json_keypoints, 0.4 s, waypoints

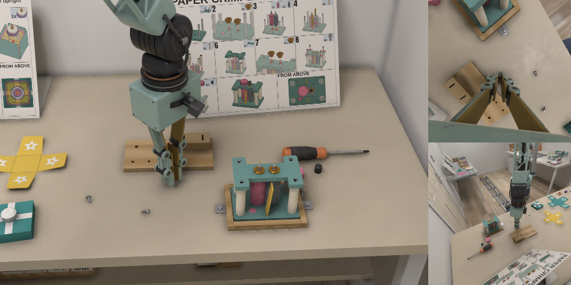R 614 -458 24, 0 0 -100, -70 72 0, 9. Base. Camera -322 -510 869, 77 -3 -63, -5 -100 0
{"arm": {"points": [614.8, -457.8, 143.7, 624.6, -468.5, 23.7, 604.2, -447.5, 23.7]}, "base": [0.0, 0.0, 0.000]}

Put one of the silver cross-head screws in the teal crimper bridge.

{"arm": {"points": [611.4, -463.5, 190.3, 620.0, -469.2, 70.3, 605.9, -454.5, 70.4]}, "base": [-0.2, 0.0, 0.000]}
